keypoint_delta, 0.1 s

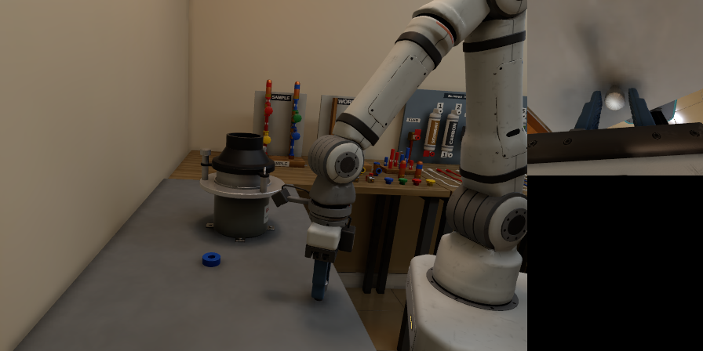R 120 326 531, 0 100 0, 33 0 94, 36. Camera 1175, 2 25 97, 100 -6 0

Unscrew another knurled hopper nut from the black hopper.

R500485500
